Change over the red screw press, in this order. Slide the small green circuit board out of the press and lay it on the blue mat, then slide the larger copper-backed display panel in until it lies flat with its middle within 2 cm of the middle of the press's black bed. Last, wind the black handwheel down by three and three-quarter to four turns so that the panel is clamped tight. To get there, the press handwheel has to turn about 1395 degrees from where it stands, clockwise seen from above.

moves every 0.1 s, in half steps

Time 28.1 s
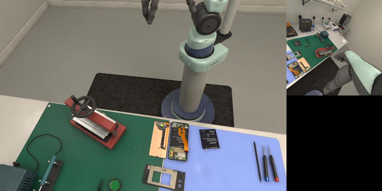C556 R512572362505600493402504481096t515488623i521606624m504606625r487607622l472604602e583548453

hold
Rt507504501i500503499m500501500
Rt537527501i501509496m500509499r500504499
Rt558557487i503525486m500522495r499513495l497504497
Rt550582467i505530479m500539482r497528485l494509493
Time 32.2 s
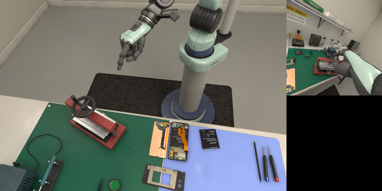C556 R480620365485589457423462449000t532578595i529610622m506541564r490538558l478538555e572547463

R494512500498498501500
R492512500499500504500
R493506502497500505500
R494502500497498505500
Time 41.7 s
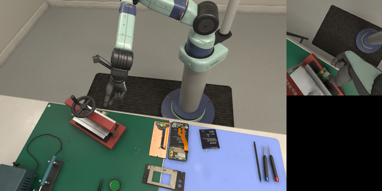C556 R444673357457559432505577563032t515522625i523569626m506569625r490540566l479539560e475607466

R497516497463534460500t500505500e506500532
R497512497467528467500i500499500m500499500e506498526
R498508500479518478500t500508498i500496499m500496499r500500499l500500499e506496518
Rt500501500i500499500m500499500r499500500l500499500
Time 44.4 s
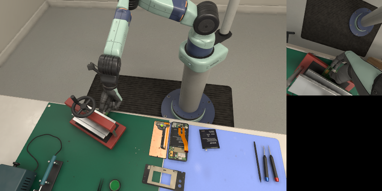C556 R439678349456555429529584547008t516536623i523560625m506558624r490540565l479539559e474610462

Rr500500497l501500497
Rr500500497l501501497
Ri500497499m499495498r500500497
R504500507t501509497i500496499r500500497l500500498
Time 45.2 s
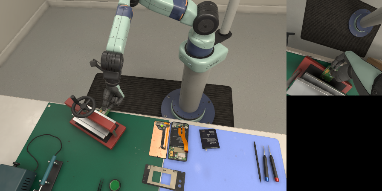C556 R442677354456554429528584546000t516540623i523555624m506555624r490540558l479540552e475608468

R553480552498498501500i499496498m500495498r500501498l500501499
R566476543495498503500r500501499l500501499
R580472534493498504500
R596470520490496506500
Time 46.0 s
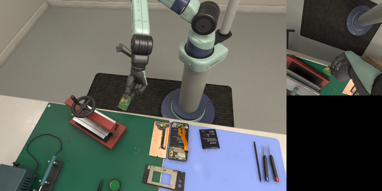C556 R470667361455544423522590539000t516541623i523555624m506554624r490542556l478542551e484596480

R628468491483494510500e524456494
R629468489483494510500t500510496i499495499m500496498r499501500e520458484
R629468489483494510500e518460476
R629468489483494510500e519458466
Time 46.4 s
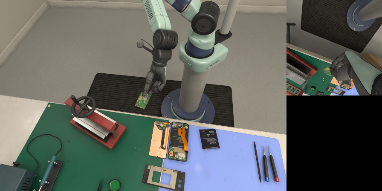C556 R491662359455534418515594530000t516541623i523555625m506554624r490543556l478542551e488588478

R629468489483494510500e519456457
R626468490483494510500e519454447
R629468489483494510500e520454435
R605472491485496509500e519460441
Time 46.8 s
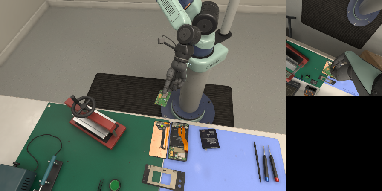C556 R512656357455523414508597522000t516541623i523555625m506554624r489543556l478542551e491581470

R567482494
hold
hold
hold
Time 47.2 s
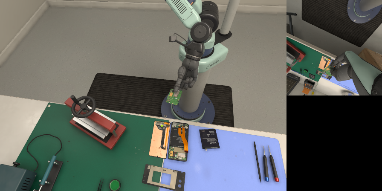C556 R520654357456519412506598518000t516541623i523555625m506554624r489543556l478542551e493577465

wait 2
R500500500
R500500498500498500500e507494504
R501500496500496500500e516484504
R503500497500494500500e527472507
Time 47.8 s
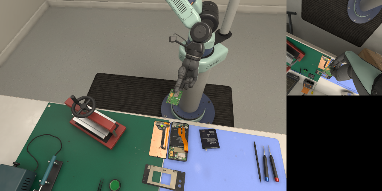C556 R520654356457519412506598518000t516541623i523555625m506554624r489543556l478542551e494577465

R503500495500494500500e538462505
R504500493500492500500e550454506
R504500491500490502500e561446505
R504500491500488502500e573440504
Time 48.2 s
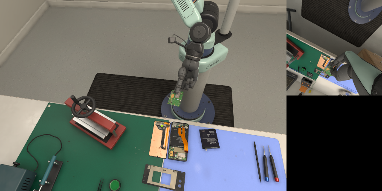C556 R521654355461518410504598518000t516541623i523555625m506554624r489543556l478542551e501570466

R505500489500488500500e584436500
R505502489500488500500e596434497
R505502489500486500500e607434494
R504502491500486500500e616436488
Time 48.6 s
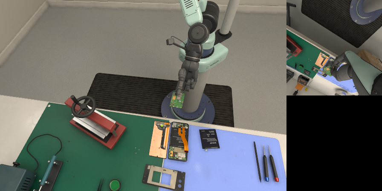C556 R522654353467518407503598518000t516541623i523555625m506554624r489543556l478542551e516559465

R504502493502484500500e624440481
R504504493502484499500e630446475
R504504493502484499500e634452465
R501504494500486498500e636460458
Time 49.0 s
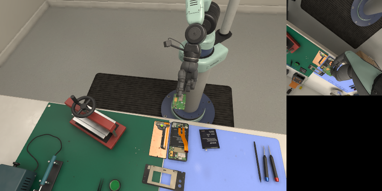C556 R523654352475519405502598520000t516541623i523555625m506554624r489543556l478542551e536550462

R501504496500486500500e636470451
R500504498500486500500e633478447
R502502499500486498500e628488443
R502502499500488498500e620496441
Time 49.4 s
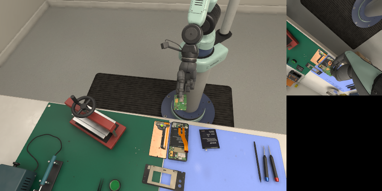C556 R524655351483519403501598520000t516541623i523555625m506554624r489543556l478542551e558546454

R502502499500488498500e612504439
R502502500502488499500e602510439
R500500500500490498500e591514440
R502500500500490498500e579516446
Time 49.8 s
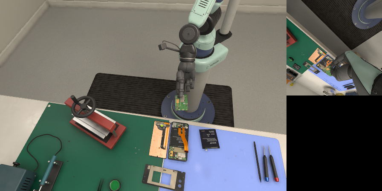C556 R524655351489520403500598520000t516541623i523555625m506554624r489543556l478542551e575547444

R502500500500492500500e568518451
R502500500500492500500e556518458
Re546516466
R502500500500496498500e533512473
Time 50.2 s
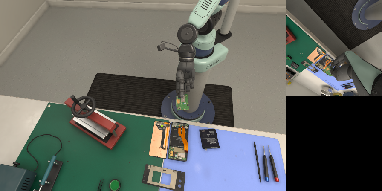C556 R525655351493520402500598520000t516541623i523555625m506554624r489543556l478542551e585549436

Re521508483
hold
hold
hold
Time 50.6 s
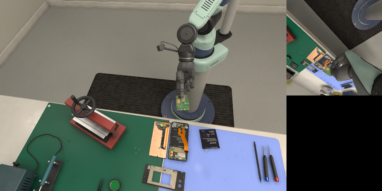C556 R525655351494521402500598521000t516541623i523555625m506554624r489543556l478542551e588550434

R532494469509482504500i499494498m500497499
R565488438520466509500
R592488412528452511500e564532456
R600494405532446512500e568540441
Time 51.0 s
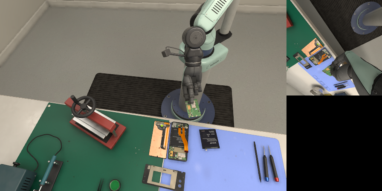C556 R535654342510531405492595530000t516541623i523554625m506554624r489543556l478542551e593553431

R603504402533446510500e563546427
R603512402533446510500e555550421
R603522402533446510500e548556415
R602532404530446512500e543560412
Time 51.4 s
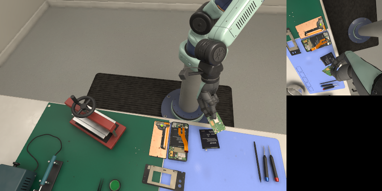C556 R553656326534548419475587542000t516541623i523554625m506554624r489543556l478542551e603560419

R597542409529450509500e536562412
R589548415527454509500e530564415
R576554428523460508500e521562423
R560558443517468506500e517556432
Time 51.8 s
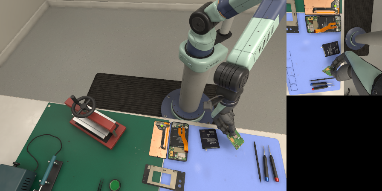C556 R567665313550561438459579546000t516541623i523554625m506554624r489543556l478542551e608571405

R541560461512478503500
R524558477508486502500
R511552490
R502546499
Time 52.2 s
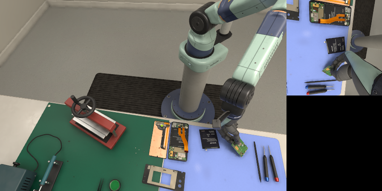C556 R572674310554564445454576546000t516541623i523554625m506554624r489543556l478542551e610578397

R497540503
R494534507
R495524505
R497512503
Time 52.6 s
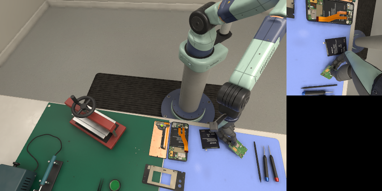C556 R571679310554564445455577545000t515541623i523555625m506555624r489543556l478542551e609579395

Rm499495498
hold
hold
Rt500506498i500497499m500498499
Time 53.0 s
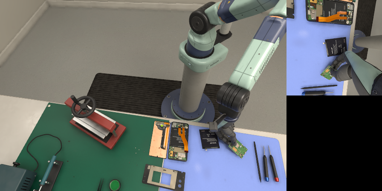C556 R571679310554564445454577545000t515541623i523554625m506554624r489543556l478542551e609579395

R502498500t500501500i500499500m501500500
R502496500t500498500i500502500m500503500
R500492500t500500499i500501500m500501500
Rt500498500i500503500m500503500
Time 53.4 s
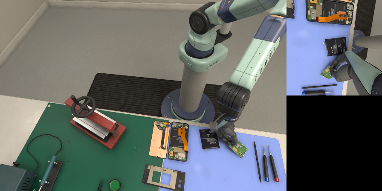C556 R571678311554564446454576546002t515539623i523556625m506556625r489543556l478542551e609579395

R500494500t500496500i500504500m500504500
R497496503503500503500t500493501i500505500m500506500r500498503l500500503
R494496507508500508500r501497504l500499503e516514500
R489498510515500514500i501503501r500498506l501498506
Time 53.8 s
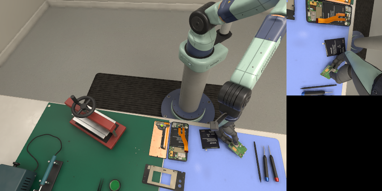C556 R570678311552567447453574547014t515533624i523561625m506562624r490540559l478541554e610579396

R486498513518500519500m500501501l500499503
R483498518520500519500t500499500m500501501r500500503l500500503
R481496520518500517500r500500502l500500502
R481488520514500512500r500500502
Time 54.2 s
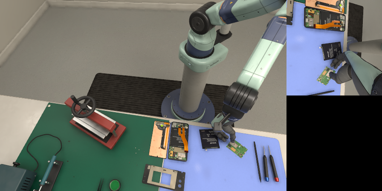C556 R567678314545577455446564555016t515532624i524563626m506563625r490540564l478540558e614583395

R484478517r500500502
R487462511r500500502l501500501
R492454508
R495462503
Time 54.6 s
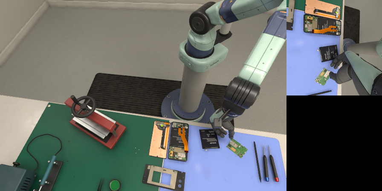C556 R565672316544579456445562556016t515532624i524563626m506563625r490540566l479540559e613581397

R498478501l500499501
hold
hold
hold
R461494484497504505500e494512482
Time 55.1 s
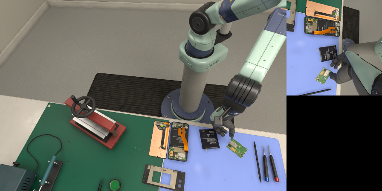C556 R565670317543579456445562556016t515532624i524563626m506563625r490540566l478539560e613580398

R419490470495508511500e481520462
R383488456492510517500e468526445
R372488452492512517500e459528440
R370492451490512516500e456530437
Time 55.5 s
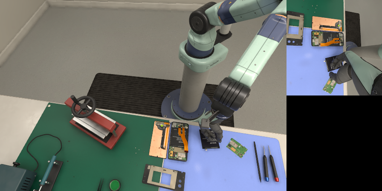C556 R550669311536580452443560557016t515532624i524563626m506563625r490540566l478539560e609583391

R368494451490512516500i500499500m500499500
R368500451491512518500
R368502451491512518500
R370506449491512518500e443544438
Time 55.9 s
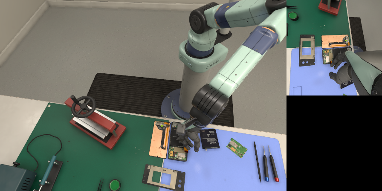C556 R528668302525580446441557558015t515532624i524562626m506562625r490540566l478539560e600589381

R370510451489512518500e441548440
R370514451489512518500e436552443
R377516455490510516500e435550447
R411512468493508511500e451536463
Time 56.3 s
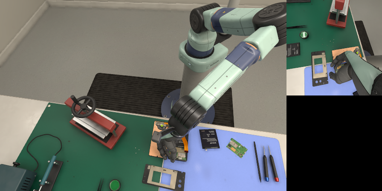C556 R507670294514579441440554559015t515532624i524562626m506562625r490540566l478539560e590596371

R451506482
hold
hold
R500500500500500502500
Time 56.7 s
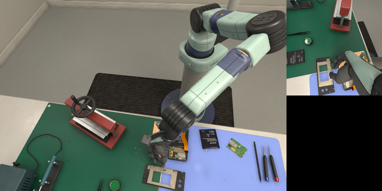C556 R500671292510579439440554559015t515532624i524562626m506562625r490540566l478539560e586599369

hold
hold
R500522498500498500500
R503540497
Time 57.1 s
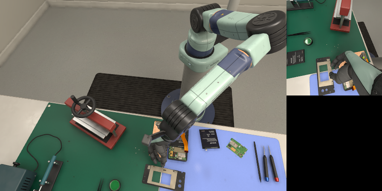C556 R500671292510579439439553559015t515532624i524562626m506562625r490540566l478539560e587599369

R502550499500498500500
R503542503500498500500
R503530513
R504518524
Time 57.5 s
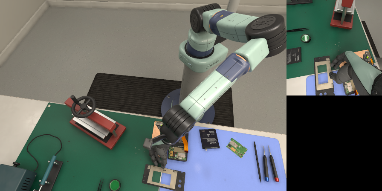C556 R501678292511579439438553558015t515532624i524562626m506562625r490540566l478539560e587601368

R505508536
R507504547
R509504554m500503501
R509502554m500505501
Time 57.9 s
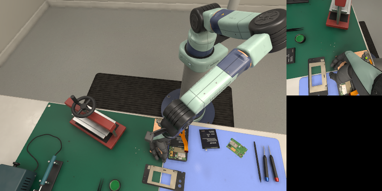C556 R502679299511579439438553558013t515532624i524562626m506558624r490540566l478539560e590598370

R509502554m500505502e524478520
R509502554m500506502e522480520
R507500545t500501500m500506502
R505494536m500506502
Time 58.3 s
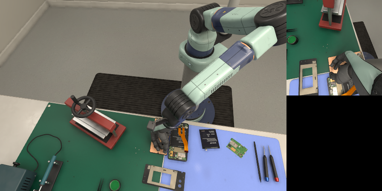C556 R503679307511579439438553558014t515532624i524562626m506559624r490540566l478539560e593595374

R504482526501504496500m500507502
R502468525500508492500t500499500
R502460542497520481500
R502456566493530471500i500501499m500498499
